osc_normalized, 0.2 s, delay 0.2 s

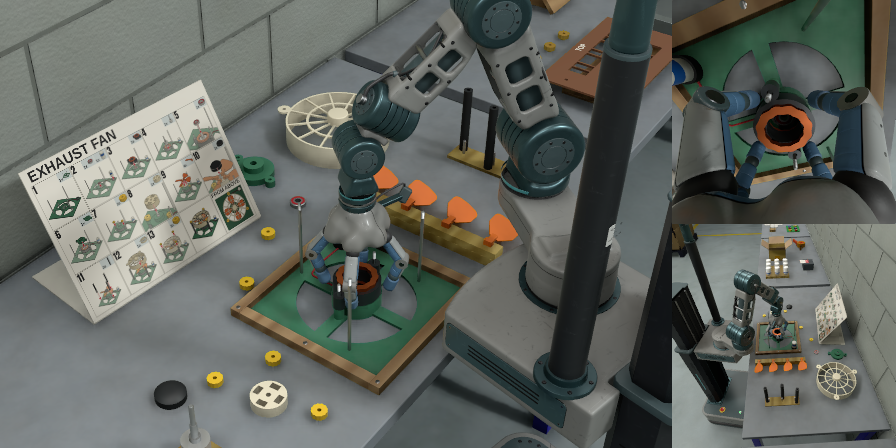R 347 187 855, 0 0 -100, -62 78 0, 89, tips 0 -54 157, 54 0 157, 0 54 157, -53 0 157. Base. Camera -609 1089 2024, 58 -52 -63, -67 -74 0

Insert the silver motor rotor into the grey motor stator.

[-0.002, 0.012, 0.125, 0.000, 0.000, 0.000, -0.06, 0.000, 0.041, 0.004, -0.036, 0.000, 0.000, 0.000, -0.039, 0.000, 0.039, 0.000, 0.000, 0.000, 0.000, 0.000]
